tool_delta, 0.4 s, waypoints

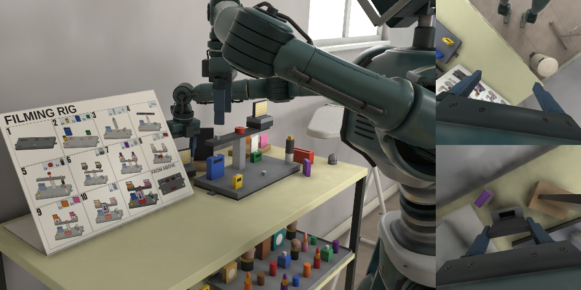R -116 457 1401, -6 99 8, 79 0 62, 75. L 14 211 946, 0 100 0, -14 0 -99, 110. Base. Camera 534, 0 29 96, 100 -1 0

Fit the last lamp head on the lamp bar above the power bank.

R492511346501500487494 L500500500 B500500500
